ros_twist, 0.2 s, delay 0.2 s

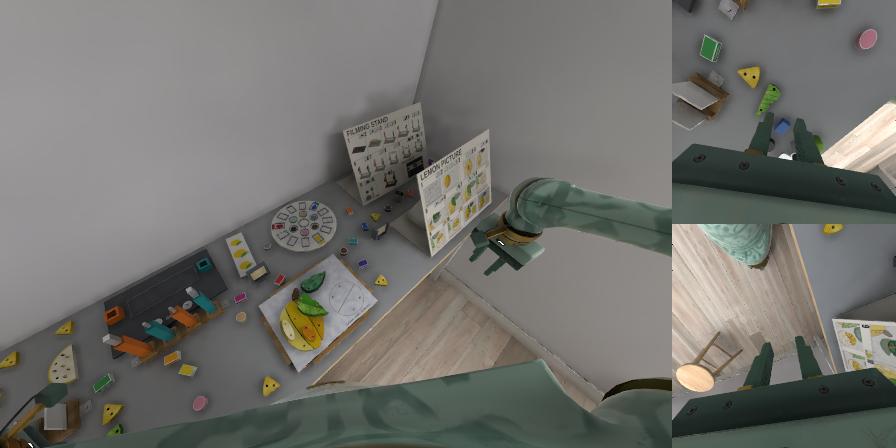R 334 -398 192, 0 -1 -100, 93 36 -1, 32. L 116 454 96, -1 0 -100, -54 -84 1, 29. Base. Head -8 50. Camera 113 -11 668, 64 -9 -77, -14 -99 0

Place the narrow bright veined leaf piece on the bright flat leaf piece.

right_twist: {linear: {x: 0.002, y: -0.001, z: -0.001}, angular: {x: 0.00, y: 0.00, z: 0.00}}
right_gripper: {position: 0.032}
left_twist: {linear: {x: -0.001, y: 0.001, z: 0.004}, angular: {x: 0.00, y: 0.00, z: 0.00}}
left_gripper: {position: 0.029}
cmd_vel: {linear: {x: -0.083, y: 0.043}, angular: {z: -0.22}}
head: {pan: 0.00, tilt: 0.00}
